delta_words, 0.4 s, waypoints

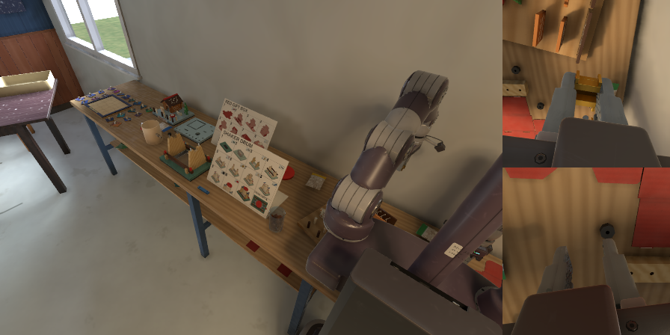R 752 860 487, -2 100 -3, -46 -3 -88, 33. L 595 664 781, 0 100 0, 77 0 63, 23. Base. Camera 993, 0 65 76, 100 0 0

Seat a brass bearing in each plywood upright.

R right 58 down 18 away 53 tipnear 4 ccw 7 tipright 5 open 3 L right 0 close 23
